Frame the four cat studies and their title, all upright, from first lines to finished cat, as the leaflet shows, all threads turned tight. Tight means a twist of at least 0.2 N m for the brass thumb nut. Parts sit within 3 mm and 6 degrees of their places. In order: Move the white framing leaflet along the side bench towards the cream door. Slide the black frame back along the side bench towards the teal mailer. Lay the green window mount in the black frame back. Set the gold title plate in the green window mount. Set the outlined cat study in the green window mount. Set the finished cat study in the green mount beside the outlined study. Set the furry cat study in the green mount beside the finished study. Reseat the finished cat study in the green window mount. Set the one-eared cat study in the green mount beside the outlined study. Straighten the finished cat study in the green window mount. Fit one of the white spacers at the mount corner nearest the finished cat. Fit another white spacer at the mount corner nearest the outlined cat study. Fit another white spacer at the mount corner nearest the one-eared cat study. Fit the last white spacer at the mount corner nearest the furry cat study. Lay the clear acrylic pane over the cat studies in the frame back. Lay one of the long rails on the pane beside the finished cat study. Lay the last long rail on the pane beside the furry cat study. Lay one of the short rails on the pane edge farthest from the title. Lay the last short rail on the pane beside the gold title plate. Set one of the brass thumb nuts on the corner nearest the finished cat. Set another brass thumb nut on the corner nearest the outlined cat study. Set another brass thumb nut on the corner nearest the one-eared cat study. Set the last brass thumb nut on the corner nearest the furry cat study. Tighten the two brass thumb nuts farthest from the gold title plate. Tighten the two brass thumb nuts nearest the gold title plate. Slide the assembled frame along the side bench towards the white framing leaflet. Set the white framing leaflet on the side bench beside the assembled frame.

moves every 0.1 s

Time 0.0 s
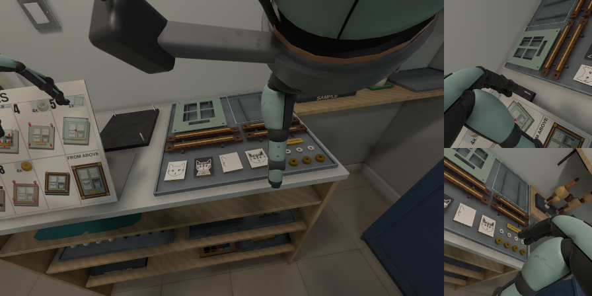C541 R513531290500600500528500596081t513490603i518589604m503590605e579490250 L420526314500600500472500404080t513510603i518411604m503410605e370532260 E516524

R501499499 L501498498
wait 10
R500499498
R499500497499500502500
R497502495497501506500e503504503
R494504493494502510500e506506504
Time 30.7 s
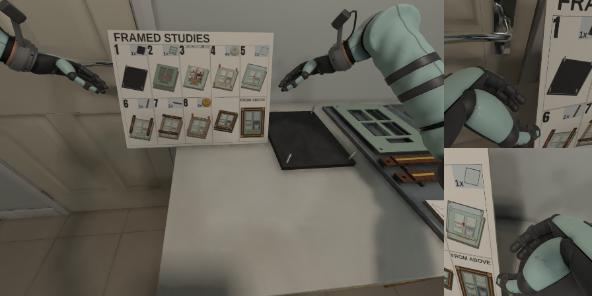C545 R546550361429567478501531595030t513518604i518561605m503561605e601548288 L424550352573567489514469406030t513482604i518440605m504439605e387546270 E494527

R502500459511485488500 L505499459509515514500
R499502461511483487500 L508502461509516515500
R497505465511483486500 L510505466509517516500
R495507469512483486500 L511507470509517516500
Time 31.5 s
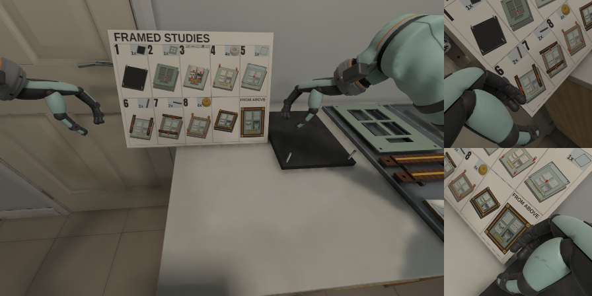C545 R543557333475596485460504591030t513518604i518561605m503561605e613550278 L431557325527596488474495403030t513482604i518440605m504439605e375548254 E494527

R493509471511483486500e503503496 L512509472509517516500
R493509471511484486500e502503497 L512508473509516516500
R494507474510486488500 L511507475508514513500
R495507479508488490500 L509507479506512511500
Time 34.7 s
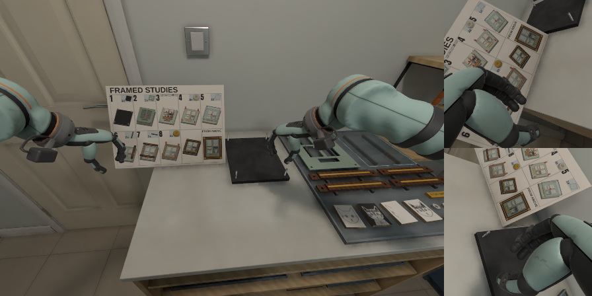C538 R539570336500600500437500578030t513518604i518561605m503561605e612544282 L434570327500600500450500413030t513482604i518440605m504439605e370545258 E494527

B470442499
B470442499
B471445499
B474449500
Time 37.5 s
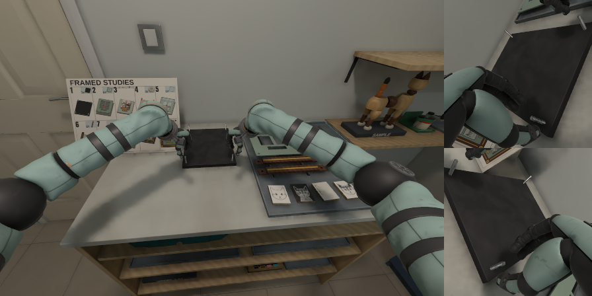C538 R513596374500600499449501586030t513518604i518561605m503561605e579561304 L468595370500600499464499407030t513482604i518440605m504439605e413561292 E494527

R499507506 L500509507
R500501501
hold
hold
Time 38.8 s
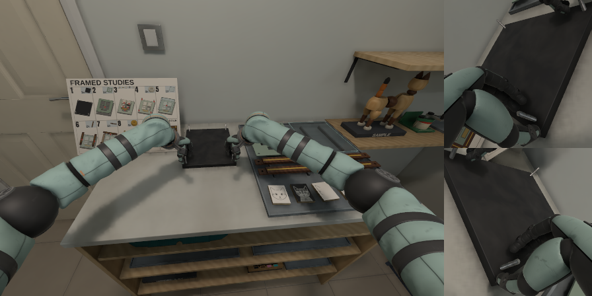C538 R512606377500600500449500586030t513518604i518561605m503561605e576566304 L468606373500600499464499407030t513482604i518440605m504439605e415566292 E494527

L500501498
hold
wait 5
Rt500504500i500496500m500495500 Lt500496500i500504500m500505500
hold
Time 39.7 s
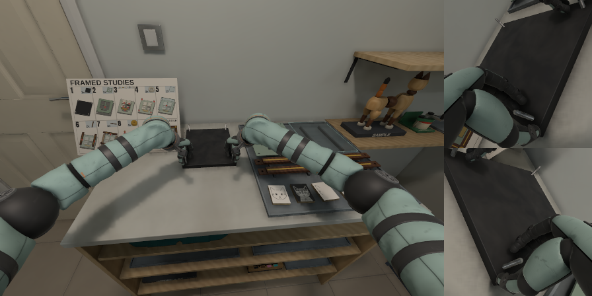C538 R512607377500600500449500586030t513518604i518561605m503561605e576567304 L468607373500600499464499407030t513482604i518440605m504440605e415567292 E494527

Rt500504500i500495500m500494500 Lt500496500i500504500m500505500
Rt500503500i500495500m500494499 Lt499496500i500504500m500505500
Rt500503500i500495500m500494499 Li500504500m500505500
Rt500503500i500495500m500495500 Lt500497500i500504500m500505500
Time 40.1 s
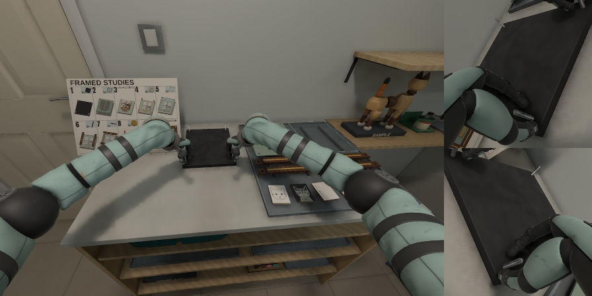C538 R512607377500600500449500586017t513523604i518554605m503552605e576567304 L468607373500600499464499407017t513477604i518446605m504447605e415567292 E494527

Rt500503500i500495500m500496500 Lt500497500i500504500m500505500
Rt500503500i500495500m500496500 Lt500496500i500504500m500505500
Rt500503500i500495500m500495500 Lt500496500i500505500m500505500
Rt500504500i500495500m500495500 Lt500496500i500505500m500505500
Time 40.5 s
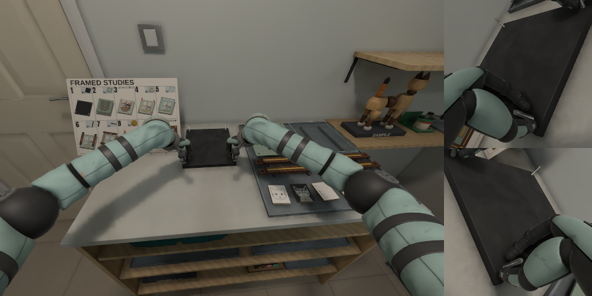C538 R512607377500600500449500586009t513526604i518548605m503547605e576567304 L468607373500600499464499407008t513473604i518450605m504453605e415567292 E494527

Rt500504500i500495500m500495500 Lt500496500i500505500m500505500
Rt500504500i500495500m500496500 Lt500496500i500505500m500504500
Rt500504500 Lt500496500i500505500
Rt500504500i500498499 Lt500496500
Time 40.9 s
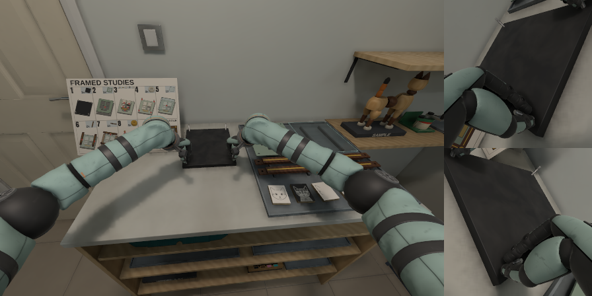C538 R512607377500600500449500586001t513530604i518544606m503543605e576567304 L468607373500600499464499407000t513469604i518455606m504457606e415567292 E494527

R500498495t500504500 L500498495i500501499
R500498489t500503499i500496498m500499499 L501498489t500495498i499505498m500502499
R502498482t501509497i499494498m500496498 L501498482t501489496i499509497m500504498
R502498475t501512495i499493497m501493497 L503498475t501489495i499510496m500505497
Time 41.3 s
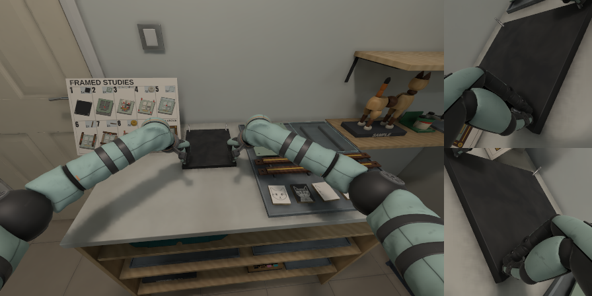C538 R513607372500600500449500586000t512533604i517539604m503544606e579567302 L468607369500600500465499407000t512465604i518458605m503457606e412567290 E494527

R502498469500500501500t502514495i499493497m501493497 L504498469t502488495i499510496m501506497
R502497466t503514494i499491496m501494497 L505498466t502487495i499511495m501506497
R502497465t504515494i499489495m501494497 L505498465t503486494i498512495m501506497
R502498465500500500500t504517492i500488494 L504498465t503484493i497512494
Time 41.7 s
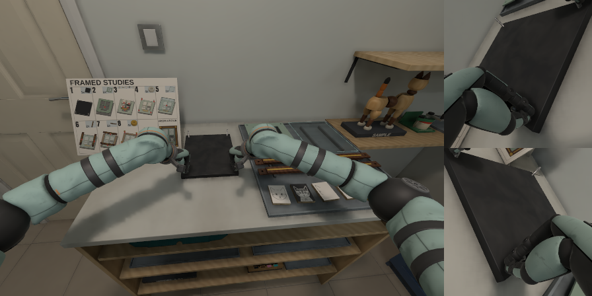C538 R514607360500600501449499586000t510535603i516540605m503541605e588568299 L469607356499600500465500406000t512462602i521462604m504459605e404568286 E494527

R502498465i500488494 L504498465m501508496
R501498465i497488494m500493497 L505498466i496508496
R501498465 L505498465
R501497465 L506498465m498508496
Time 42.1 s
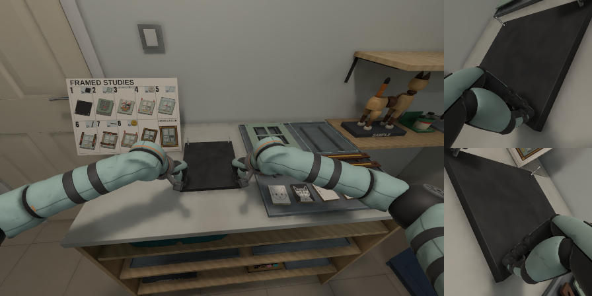C538 R515607346500600501449499586000t510538602i518538604m504539605e596568295 L469607342499600500465500406000t512461602i519462604m506460605e397569282 E494527

R501497465 L506498465i498510495
R501498465i498489494 L506498466i498510495
R501498468 L505498468
R501498473 L505498472
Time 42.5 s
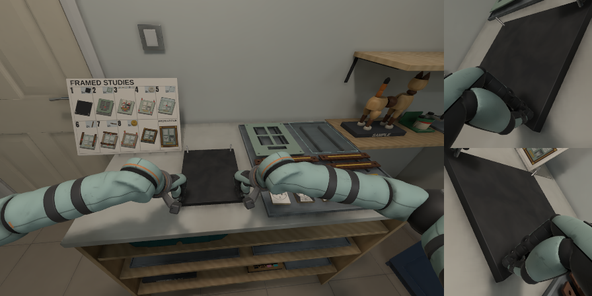C538 R516607332500600501449499586000t510538602i518537604m504540605e601568292 L471607328499600500465500406000t511461602i517463604m505459606e393569279 E494527

R500498480m501493496 L504498480
hold
R498498496
Lt504485493
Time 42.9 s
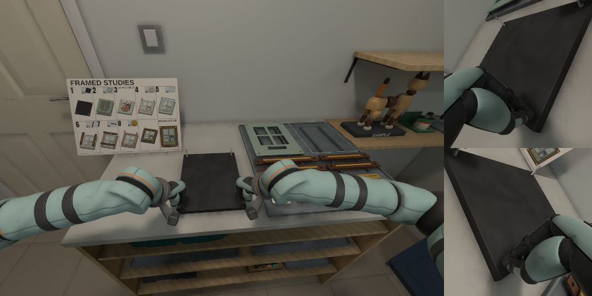C538 R517607328500600501449500586000t511537602i518537603m506540606e602567291 L471607324499600500465499406000t511461602i517463604m505460605e392569278 E494527

hold
Rt503512495i499492496m498494496 Lt504488495i499506497m499506497
Rt502500499i500505501m498504499 Lt503501499i501493501m499496499
Rt502486502i501519502m499516500 Lt502515502i501483503m500486501
Rt504481502i501522501m500519500 Lt502521502i501478502m500483500
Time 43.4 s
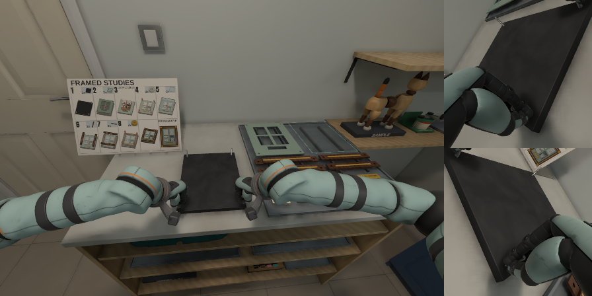C538 R517607327500600500449500586000t510535602i517542605m503543604e602568292 L471607324499600500465499406000t510463602i518458604m504457605e393569278 E494527

Rt503483502i501519501m500519501 Li501479501m500484501
Ri500512500m501513500 Li499487499m500486499
Ri500504500m500504500 Li499495499m500494499
Li499500500m500498500
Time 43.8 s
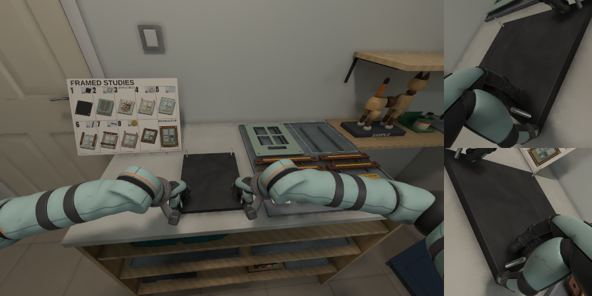C538 R516607327500600500449500586030t513519604i518561605m504563605e601568292 L472607324500600499464499407030t512481604i518438605m504439605e393569279 E494527

Ri500499500m500498500
hold
R500494499 L500493499
R500486499 L500483498
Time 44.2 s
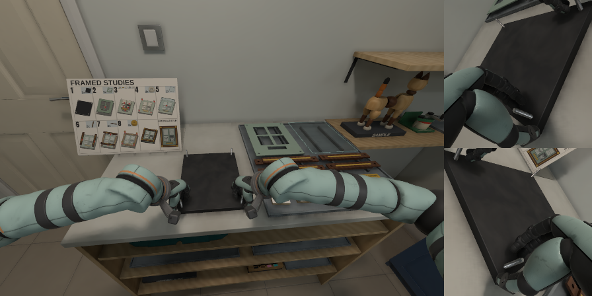C538 R516605327500600500449500586030t513518604i518561605m504561605e601567292 L472605324500600499464499407030t512482604i517439605m504439605e393568279 E494527

R500479499 L497473498
R500474498 L492468497500499500500
R500473498 L481472495
R500477499 L466481492500498500500
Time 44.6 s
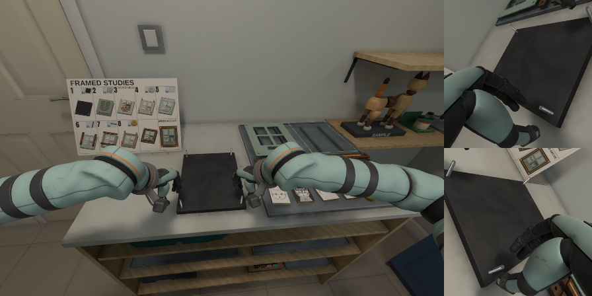C538 R516595327500600500449499586030t513518604i518561605m504561605e601560293 L466594322500600500465500406030t512482604i517439605m504439605e389560277 E494527

R499484499 L456490490500497500500
R499492499 L452494489500497500500
L452495489500497500500
L452494489500497501500
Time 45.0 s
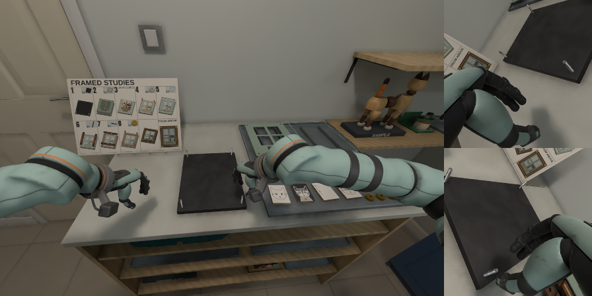C538 R516592327500600500449500586030t513518604i518561605m504561605e602558294 L448591319500600500469500405030t512482604i517439605m504439605e375554261 E494527

L452494489500497501500
L452495488499496500500
L452495489499496500500
L452495489500497500500
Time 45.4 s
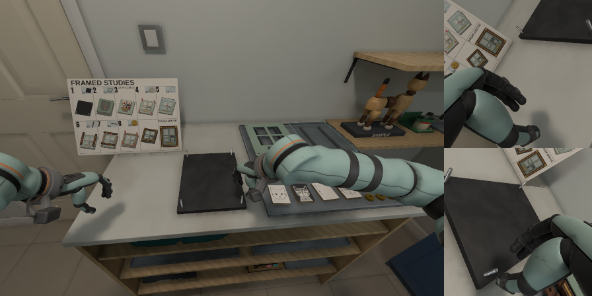C538 R516593328500600500449500586030t513518604i518561605m504561605e602558294 L423589314500600500475500403030t512482604i517439605m504439605e367543240 E494527

L452494489500497501500
L453494489500497501500
L453495489500497500500
L452495489500497500500
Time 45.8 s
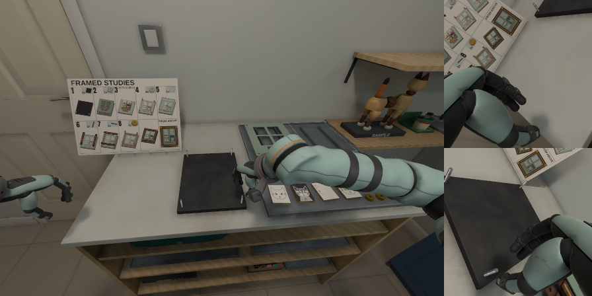C538 R516593328500600500449500586030t513518604i518561605m504561605e602558294 L405588310500600500479500402030t512482604i517439605m504439605e369527223 E494527

L452494489500497501500
L454494489500497501500
L461495490500497500500
L470496492
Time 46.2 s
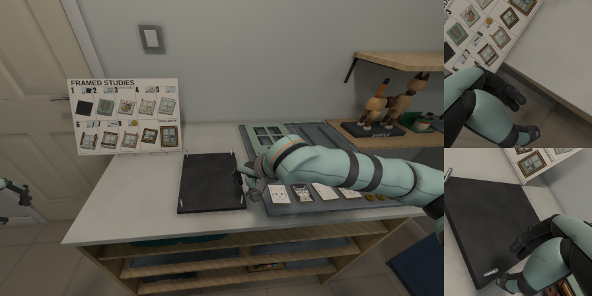C538 R516593328500600500449500586030t513518604i518561605m504561605e602558294 L385586307500600500483500401030t512482604i517439605m504439605e373518215 E494527

L481497495500499501500
L493498497
hold
hold
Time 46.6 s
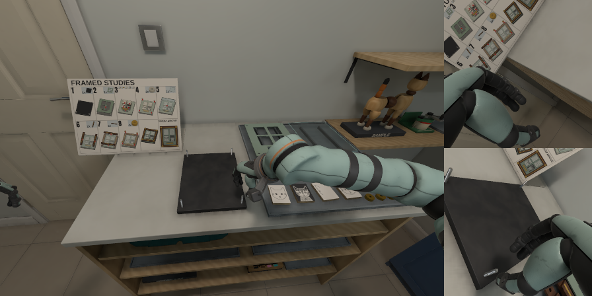C538 R516593328500600500449500586030t513518604i518561605m504561605e602558294 L380586305500600500484500401030t512482604i517439605m504439605e374517213 E494527

L501498499
hold
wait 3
R502499499 B503498500
B512494500
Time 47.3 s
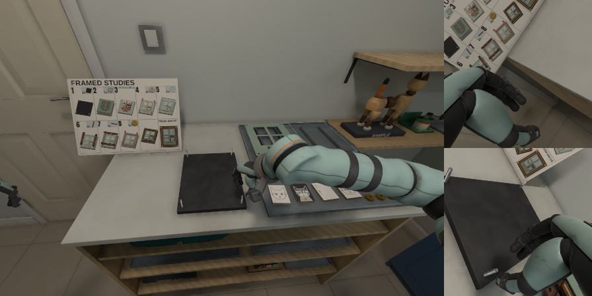C538 R517593328500600500449500586030t513518604i518561605m504561605e602558294 L380586306500600500484500401030t512482604i517439605m504439605e374517214 E494527

B525488500
L503499504499500500500 B536482500
L503500505 B545477500
R502501504 B551474500
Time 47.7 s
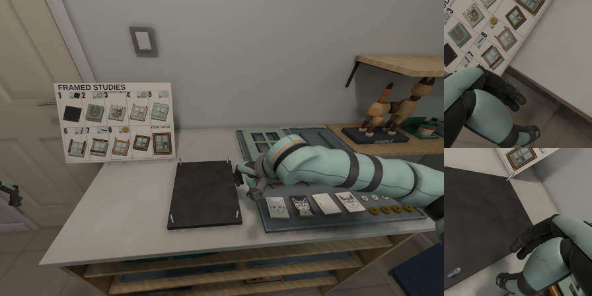C537 R517593329500600501449500586030t513518604i518561605m504561605e604559298 L380586306500600500484500401030t512482604i517439605m504439605e375518218 E494527

B553473500
B551474500
B545477500
B536481500
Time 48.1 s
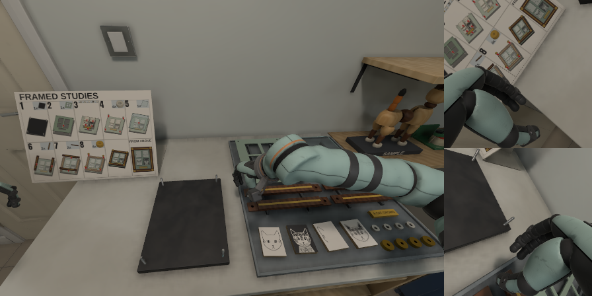C538 R516593327500600500449500586030t513518604i518561605m504561605e602558295 L380586305500600499484499401030t512482604i517439605m504439605e374517215 E494527

B525487500
B512494500
hold
hold
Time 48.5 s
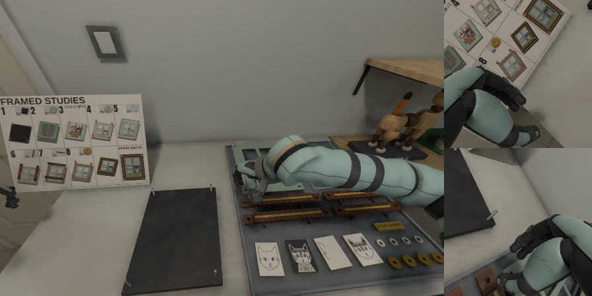C538 R516593327500600500449500586030t513518604i518561605m504561605e601558292 L380585304500600500484500401030t512482604i517439605m504439605e373516211 E494527

hold
hold
hold
hold
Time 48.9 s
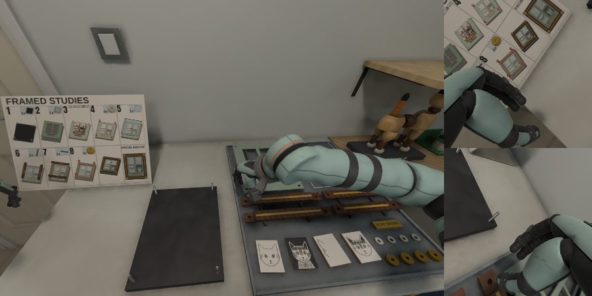C538 R517593328500600500449500586030t513518604i518561605m504561605e602558294 L380586305500600500484500401030t512482604i517439605m504439605e373517214 E494527

hold
hold
hold
hold
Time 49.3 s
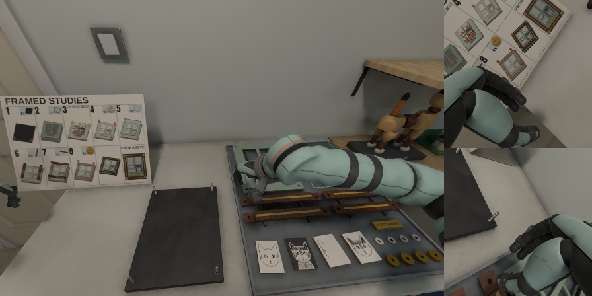C538 R517593328500600500449500586030t513518604i518561605m504561605e602558294 L380586305500600500484500401030t512482604i517439605m504439605e374517214 E494527

Rt500498501i500502501
Rt500491502i501510502m500506501
Rt500481501i501517501m501516502
Rt500476499i502524499m501524501
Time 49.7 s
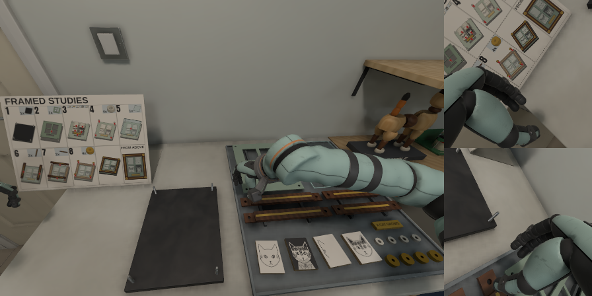C538 R516593328500600500449500586039t513513606i518567607m504564606e602558294 L380586305500600500484500401030t512482604i517439605m504439605e374517213 E494527

Rt500480497i502517498m502523499
Ri501511498
Ri501505499
hold
